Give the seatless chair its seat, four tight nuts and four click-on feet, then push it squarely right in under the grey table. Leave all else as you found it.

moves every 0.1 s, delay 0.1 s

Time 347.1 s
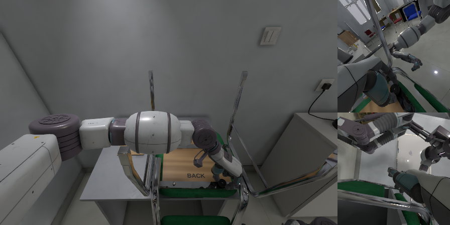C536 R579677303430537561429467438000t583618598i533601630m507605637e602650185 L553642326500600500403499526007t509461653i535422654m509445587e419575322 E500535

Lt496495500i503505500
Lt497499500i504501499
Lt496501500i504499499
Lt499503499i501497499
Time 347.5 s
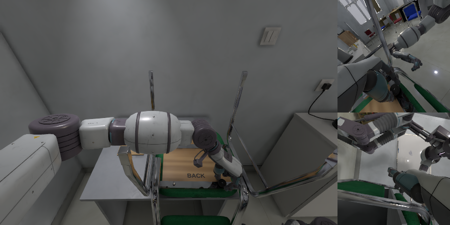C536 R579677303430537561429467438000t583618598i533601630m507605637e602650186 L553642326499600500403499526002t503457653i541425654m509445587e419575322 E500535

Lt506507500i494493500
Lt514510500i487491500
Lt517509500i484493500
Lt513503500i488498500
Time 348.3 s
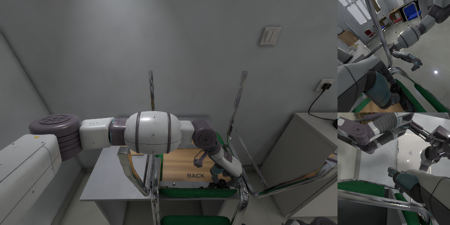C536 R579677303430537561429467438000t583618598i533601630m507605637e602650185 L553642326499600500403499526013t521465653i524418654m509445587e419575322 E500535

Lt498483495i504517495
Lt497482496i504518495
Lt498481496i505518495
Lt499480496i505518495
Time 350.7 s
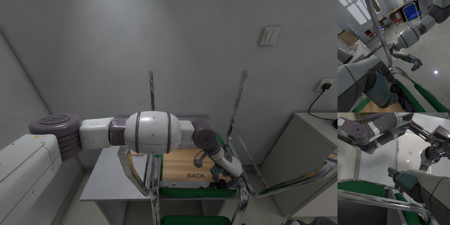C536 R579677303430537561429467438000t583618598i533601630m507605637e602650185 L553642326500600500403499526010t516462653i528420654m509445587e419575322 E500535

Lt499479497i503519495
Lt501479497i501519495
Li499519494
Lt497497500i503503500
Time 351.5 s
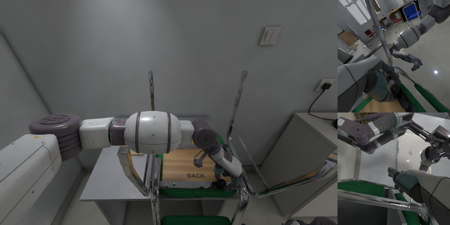C536 R579677303430537561429467438000t583618598i533601630m507605637e602650185 L553642326499600500403499526002t501458653i542425654m509445587e419575322 E500535

Lt515510500i486491500
Lt517508500i484493500
Lt512502499i489500499
Lt506492498i496509498
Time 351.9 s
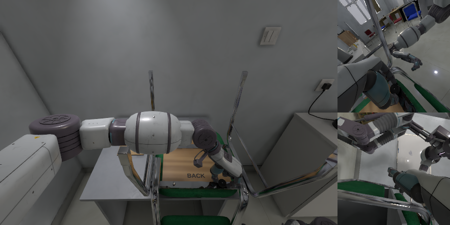C536 R579677303430537561429467438000t583618598i533601630m507605637e602650185 L553642326499600500403499526016t519467653i526415654m509445587e419575322 E500535

Lt503484497i500516497
Lt502482496i502517496
Lt498483496i503517496
Lt497483496i504517495
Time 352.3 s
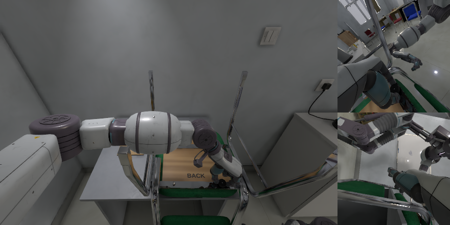C536 R579677303430537561429467438000t583618598i533601630m507605637e602650185 L553642326500600500403499526011t521464653i524419654m509445587e419575322 E500535

Lt496482496i504518495
Lt497481496i505518495
Lt498480496i505519495
Lt499479496i504519494
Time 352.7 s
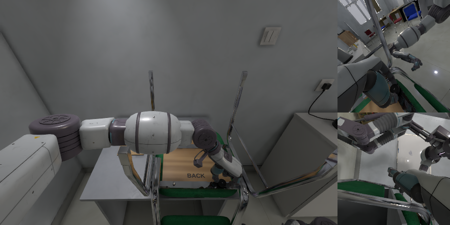C536 R579677303430537561429467438000t583618598i533601630m507605637e602650186 L553642326500600500403499526010t515463653i530420655m509445587e419575322 E500535

Lt500479496i501520494
Lt502479497i499520495
Lt504479497
Lt496497500i504503500
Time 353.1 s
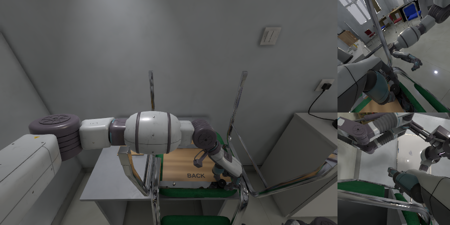C536 R579677303430537561429467438000t583618598i533601630m507605637e602650186 L553642326500600500403499526003t506458653i538425655m509445587e419575322 E500535

Lt495500499i505500499
Lt498502500i503498499
Lt504506500i496494499
Lt512509500i488491500
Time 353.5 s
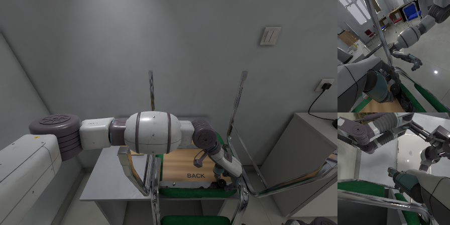C536 R579677303430537561429467438000t583618598i533601630m507605637e602650185 L553642326499600500403499526003t502458653i542424654m509445587e419575322 E500535

Lt517509500i484492500
Lt514505500i486496500
Lt508496499i493505499
Lt504487497i498513497
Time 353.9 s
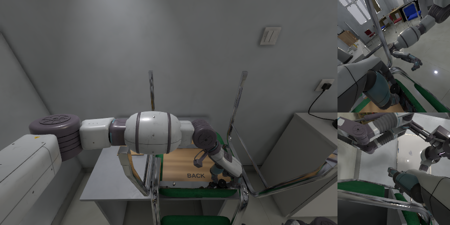C536 R579677303430537561429467438000t583618598i533601630m507605637e602650185 L553642326499600500403499526016t520467653i525416654m509445587e419575322 E500535

Lt503482496i502518496
Lt499482496i503518496
hold
Lt498482495i504518495
Lt498481495i505518494
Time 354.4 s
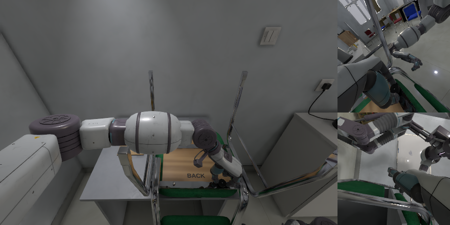C536 R579677303430537561429467438000t583618598i533601630m507605637e602650185 L553642326500600500403500526012t519465653i524418654m509445587e419575322 E500535

Lt498480496i505519495
Lt499479496i504519494
Lt501478497i503519495
Lt503479497i501519495
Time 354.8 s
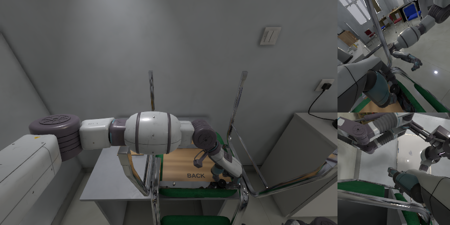C536 R579677303430537561429467438000t583618598i533601630m507605637e602650185 L553642326500600500403500526008t511461653i532421654m509445587e419576322 E500535

Lt505480497i499519495
Lt497498500i503503500
Lt496501500i504499499
Lt496503500i503498499
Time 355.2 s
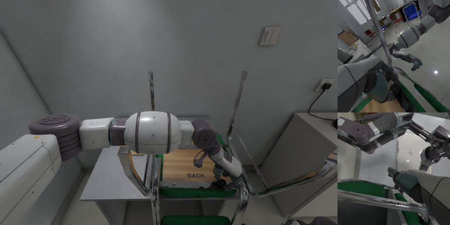C536 R579677303430537561429467438000t583618598i533601630m507605637e602650185 L553642326500600500403499526000t504456653i539427655m509445587e419575322 E500535

Lt501505500i499495500
Lt509509500i491492500
Lt516510500i485491500
Lt517507500i485494500
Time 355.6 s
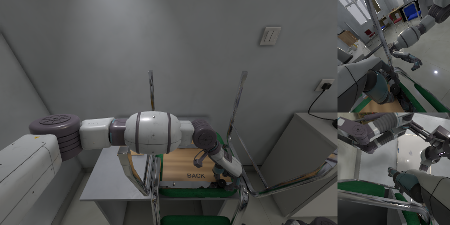C536 R579677303430537561429467438000t583618598i533601630m507605637e602650185 L553642326499600500403499526008t505461653i538421654m509445587e419575322 E500535

Lt511500499i491501499
Lt505490498i497510498
Lt503483497i501517497
Lt498483496i502517496
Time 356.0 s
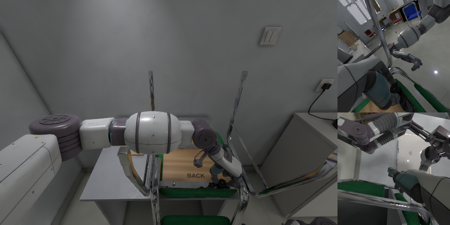C536 R579677303430537561429467438000t583618598i533601630m507605637e602650185 L553642326499600500403499526013t521465652i524418653m509445587e419575322 E500535

Li503517496
Lt498483495i504517495
Lt498482496i505517495
Lt497481496i505518495
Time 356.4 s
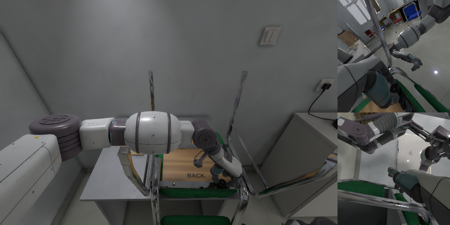C536 R579677303430537561429467438000t583618598i533601630m507605637e602650185 L553642326500600500403500526011t519463653i525420654m509445587e419575322 E500535

Lt497480496i504518495
Lt498479497i503519495
Lt500479497i502519495
Lt501479497i500520495
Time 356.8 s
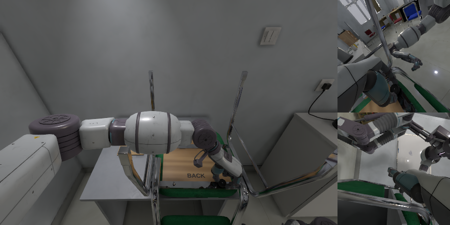C536 R579677303430537561429467438000t583618598i533601630m507605637e602650185 L553642326500600500403499526007t513461654i533422655m509445587e419575322 E500535

Lt493495499i503505499
Lt492498498i504502499
Lt492500499i504500499
Lt498502499i501497499
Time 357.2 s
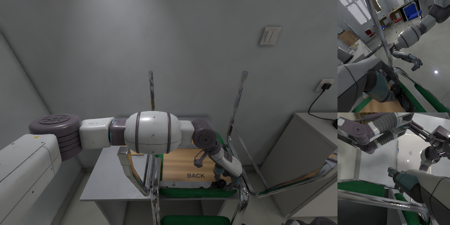C536 R579677303430537561429467438000t583618598i533601630m507605637e602650185 L553642326499600500403499525002t505458654i540425655m509445587e419575322 E500535

Lt505507500i494493500
Lt514509500i487491500
Lt517509500i484493500
Lt513503500i488498500
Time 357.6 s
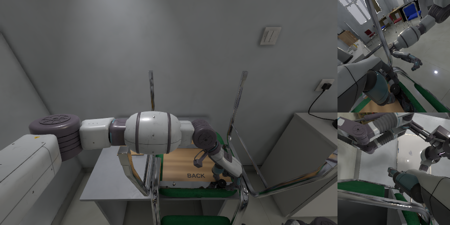C536 R579677303430537561429467438000t583618598i533601630m507605637e602650185 L553642326499600500403499526011t509463653i535418654m509445587e419575322 E500535

Lt507494499i494507499
Lt503485497i499515497
Lt503482496i502518496
Lt498483496i503517496
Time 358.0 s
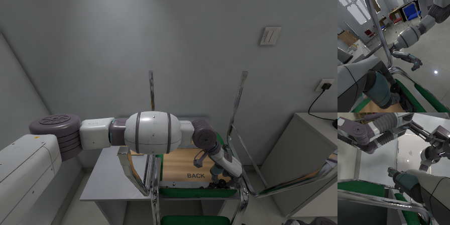C536 R579677303430537561429467438000t583618598i533601630m507605637e602650185 L553642326499600500403499526012t521464653i523419654m509445587e419575322 E500535

Li504517495
Lt497482495i505517495
Lt496481495i505518494
Lt495480496i505519495
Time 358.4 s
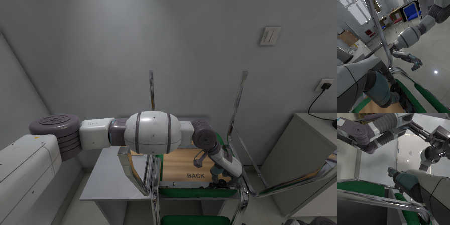C536 R579677303430537561429467438000t583618598i533601630m507605637e602650185 L553642326500600500403500525011t520464653i526419654m509445587e419575322 E500535

Lt495479496i505520495
Lt495478496i504520495
Lt496478496i501521494
Lt497478496i499521494
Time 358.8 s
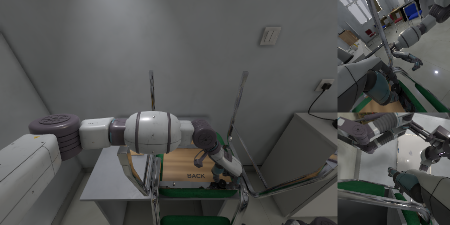C536 R579677303430537561429467438000t583618598i533601630m507605637e602650185 L553642326500600500403499525008t516461655i536421655m509445587e419575322 E500535

Lt497485497i499515496
Lt491492497i501509497
Lt487497497i503503498
Lt490499498i502499499
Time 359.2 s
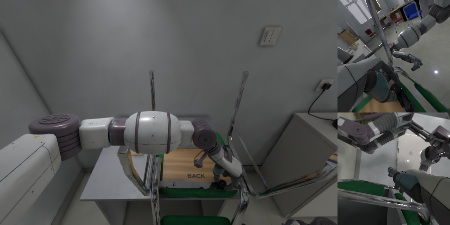C536 R579677303430537561429467438000t583618598i533601630m507605637e602650186 L553642326499600500403499525005t512460655i540424655m509445587e419575322 E500535

Lt500505499i496494500
Lt511509500i488491500
Lt516509500i483492500
Lt499499500i501501500
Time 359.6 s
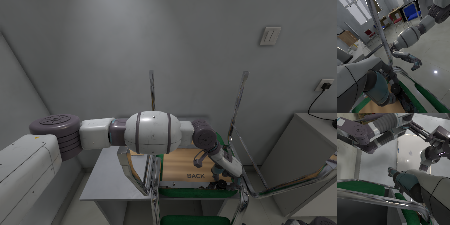C536 R579677303430537561429467438000t583618598i533601630m507605637e602650185 L553642326499600500403499526010t508463653i537419654m509445587e419575322 E500535

Lt501500500i499500501m500500502
Lt507503500i495499501m499500506
hold
Lt506503500i494499500
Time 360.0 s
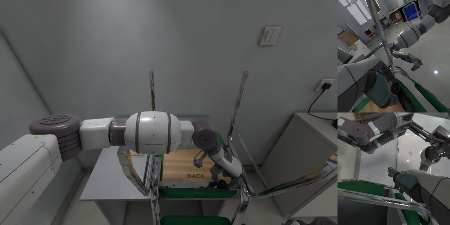C536 R579677303430537561429467438000t583618598i533601630m507605637e602650185 L553642326500600500403499526016t518467654i527415655m508445591e419575322 E500535

Lm500500501
L501499499t500502500i497499500
L503498497i496498500
L503500498t500501500i498499500
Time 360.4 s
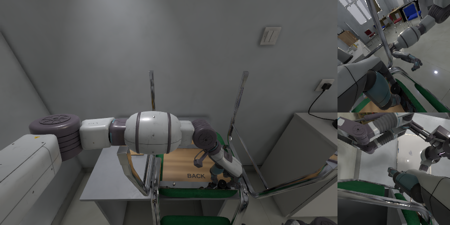C536 R579677303430537561429467438000t583618598i533601630m507605637e602650185 L554642325500600500403499526019t521469654i523414655m508445593e419575322 E500535

L501503499
L500505500i500500499
L500500500
hold
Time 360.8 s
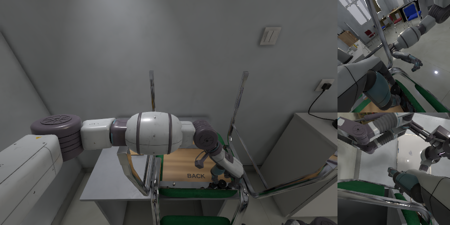C536 R579677303430537561429467438000t583618598i533601630m507605637e602650185 L554642325500600500403500526020t521470654i522414655m508445593e419576322 E500535

hold
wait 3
L499500500
Lt500497500
L499500500t500494500i500503501
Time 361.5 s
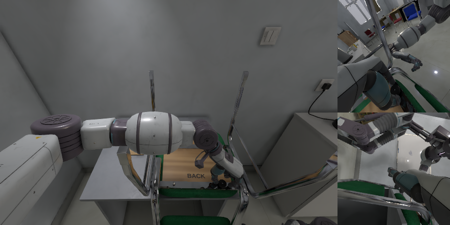C536 R579677303430537561429467438000t583618598i533601630m507605637e602650185 L554642325499600500403499526020t521470654i522414654m508445593e419576322 E500535

Lt500494500
Lt500500499i500505500
Li501507500
Li501507500
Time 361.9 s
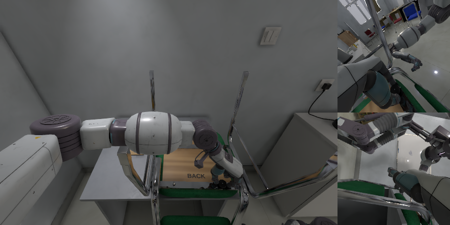C536 R579677303430537561429467438000t583618598i533601630m507605637e602650185 L554642325500600500403499526016t521468653i523417655m508445593e419576322 E500535

Lt500499500i500502500
Lt502484497i502514496m500500498
Lt504469491i505527489m500501496
Lt505460485i507537483
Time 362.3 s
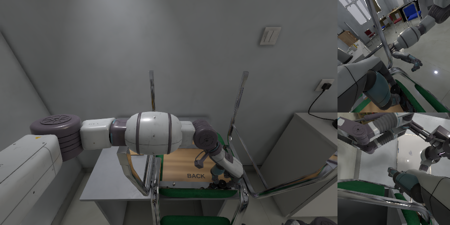C536 R579677303430537561429467438000t583618598i533601630m507605637e602650185 L554642325500600500403500526014t521467653i523421655m508445593e419576322 E500535

Lm500500496
Lt505460485i506538483m500500496
Lm500500496
Lm500500496
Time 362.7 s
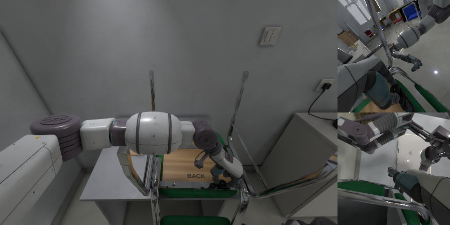C536 R579677303430537561429467438000t583618598i533601630m507605637e602650185 L554642325500600500403499526011t520465653i525422655m508446587e419576322 E500535

hold
L500500500500501500500t506461484m500500496
L500500500500506500500
L500500500500512500500m500500497
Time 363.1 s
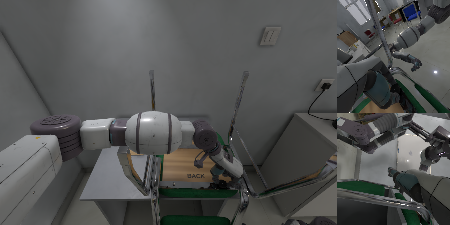C536 R579677303430537561429467438000t583618598i533601630m507605637e602650185 L554642325500600500404499527011t521465653i525421655m508446582e419576322 E500535

L501500500500515500500m500499497
L501500500500516500500
L501500500500516500500
L501499500500516500500e514500503
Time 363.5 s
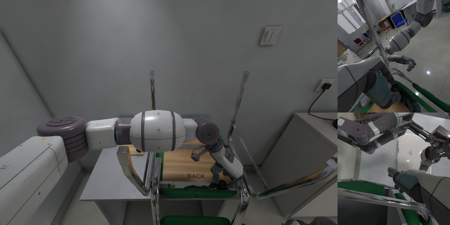C536 R579677303430537561429467438000t583618598i533601630m507605637e602650185 L554642325500600501412500547011t526464653i524421655m508445579e422577322 E500535

L501499500500516500500
L501500500500516501500t498463485i507539482m500499500
L501499500500516501500
L501499500500516501500t494463485
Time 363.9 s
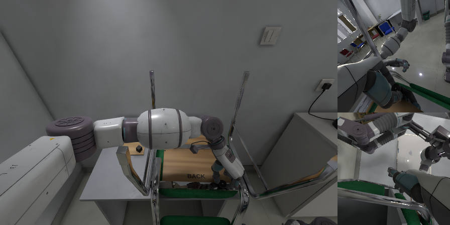C536 R579677303430537561429467438000t583618598i533601630m507605637e602650185 L554642325500600501424500565010t530463653i523421655m508444578e428578323 E500535

L501500500500516500500e517498503
L501499499500516500500
L501499499500516501500t490464485
L501500499500516501500
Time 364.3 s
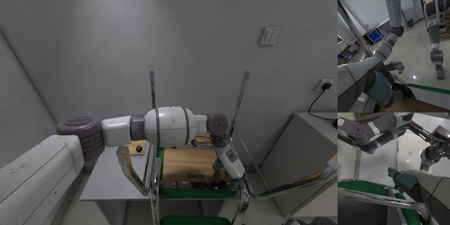C536 R579677303430537561429467438000t583618598i533601630m507605637e602650185 L555642325501600501440500580010t533463652i523421655m508444578e434578324 E500535

L501499499500513501500t487464485
L500499500500509501500
L500499500500507501500
L500499500500507500500t485464485i507540481
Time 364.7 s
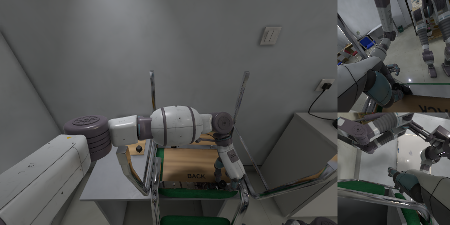C536 R579677303430537561429467438000t583618598i533601630m507605637e602650185 L555642325500600500452500588010t533462652i523421655m508444578e439578324 E500535

L500500500500507500500
L500500500500506500500
L500499500500507501500t483464485
L500499500500507501500e509494502
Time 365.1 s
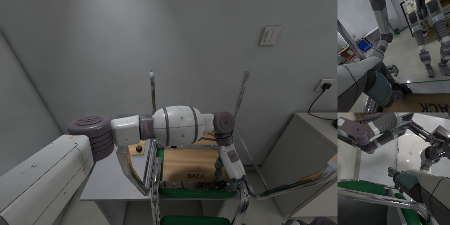C536 R579677303430537561429467438000t583618598i533601630m507605637e602650185 L555642325501600500458500591010t533462652i523421655m508444578e441578324 E500535

L500500500500507501500
L500500499501507500500t482464484i507541480
L500500499501507500500
L500499500500508500500
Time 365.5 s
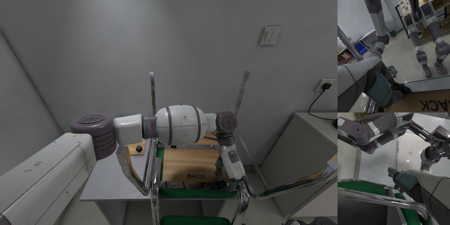C536 R579677303430537561429467438000t583618598i533601630m507605637e602650185 L555642325501600501465500594010t531463653i523421655m508444578e443577325 E500535

L500500500500508501500t482464484
L500500500500500500500
hold
hold
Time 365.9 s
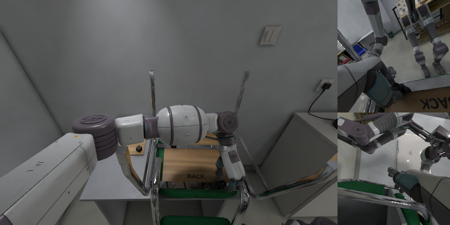C536 R579677303430537561429467438000t583618598i533601630m507605637e602650185 L555642325500600500468500595010t530463653i524421655m508444578e444577325 E500535

hold
Lt484464484i507542479
Lt487465486i507540481
Lt494484495i504521493
Lt500499500i500500501
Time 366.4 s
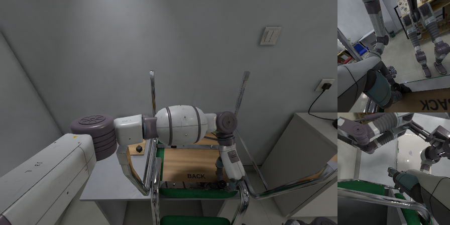C536 R579677303430537561429467438000t583618598i533601630m507605637e602650185 L555642325501600500465500594011t528464653i523421655m508444579e444578325 E500535

Lt499500500i500499500
Lt498500500
Lt498500499i500500499
Lt498501499i500499499
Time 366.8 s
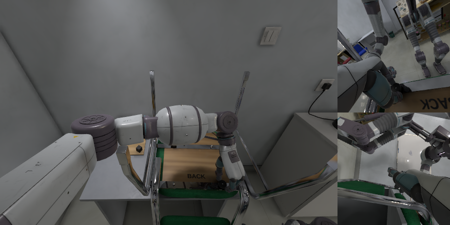C536 R579677303430537561429467438000t583618598i533601630m507605637e602650185 L555642325501600500467500594014t529465653i523418655m508444579e444577325 E500535

Lt498505500i500495500m500500501
Lt494507500i499494499m500501506
Lt494505501i499496500m500502509
Lt495501500m500502509
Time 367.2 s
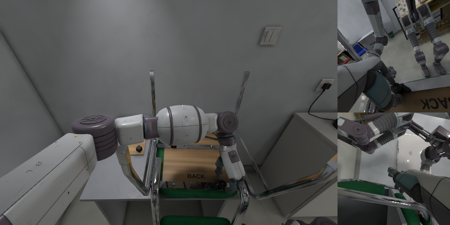C536 R579677303430537561429467438000t583618598i533601630m507605637e602650185 L555642325501600500467500595022t525471653i523413654m508445582e444577325 E500535

L500495501t498502500i500498500m500500503
L499488501500499500500i500498500m500500503
L494477504500497500500m500500503
L488466508500494501500m500500503e483481504
